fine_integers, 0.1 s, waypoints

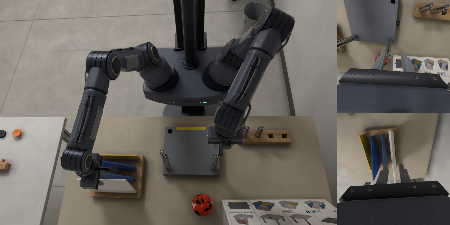R 594 -316 1108, 0 0 -100, 100 0 0, 27. L 467 122 1120, 0 0 -100, -1 100 0, 40. Base. Camera 821 32 2072, -45 -10 -89, -4 99 -9
59400,-31618,110837,22198,22209,-45,2690,46739,12228,111959,-101,31377,-25,3975,0,0,0

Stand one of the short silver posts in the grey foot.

59393,-31588,110857,22144,22321,-40,2690,43739,15059,109433,1,31425,-8,3975,-15,-11,0
